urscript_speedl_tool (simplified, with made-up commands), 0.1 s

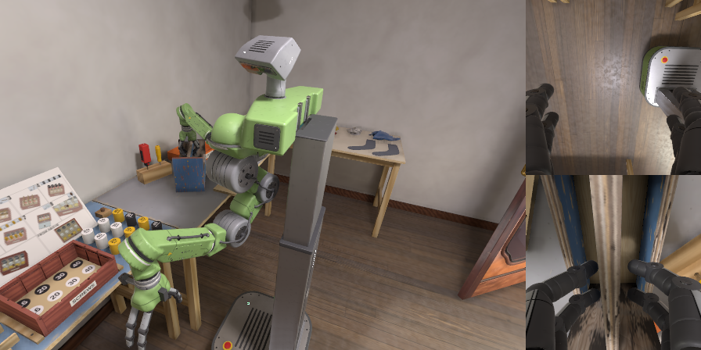R -394 636 1445, -2 98 17, -99 0 -16, 32, tips 19 -24 146, 18 24 146, -18 24 146, -18 -24 146. L -251 696 457, 0 100 0, 35 0 94, 126, tips 18 74 147, 18 -74 147, -18 -74 147, -18 74 147. Base. Camera 1620, 2 47 88, 100 -5 0

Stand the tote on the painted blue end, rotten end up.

right: speedl(in_tool([-0.116, 0.001, 0.020, 0.00, 0.00, 0.00]), a=5)
right: rq_move(191)
right: set_thumb([0.000, 0.000, 0.000])
right: set_index([0.000, 0.000, 0.000])
right: set_middle([0.000, 0.000, 0.000])
right: set_ring([0.000, 0.000, 0.000])
left: speedl(in_tool([0.000, 0.000, 0.000, 0.00, 0.00, 0.00]), a=5)
left: rq_move(0)
left: set_thumb([0.000, 0.000, 0.000])
left: set_index([0.000, 0.000, 0.000])
left: set_middle([0.000, 0.000, 0.000])
left: set_ring([0.000, 0.000, 0.000])
set_base([0.000, 0.000, 0.00])
